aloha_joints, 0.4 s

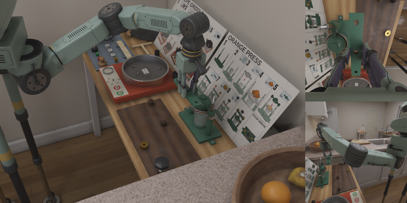R joints -32 108 79 80 73 104 21, 769 -105 217, -1 0 -100, -96 -28 1, 28. Torso joints 608. Base. Camera 529 -994 947, 10 75 -65, 99 -12 1
[-0.558, 1.894, 1.371, 1.405, 1.269, 1.814, 0.373, 0.23, 0.608, 0.000, 0.000, 0.000]

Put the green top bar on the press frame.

[-0.445, 1.915, 1.421, 1.065, 1.331, 1.863, 0.608, 0.15, 0.608, 0.000, 0.000, 0.000]
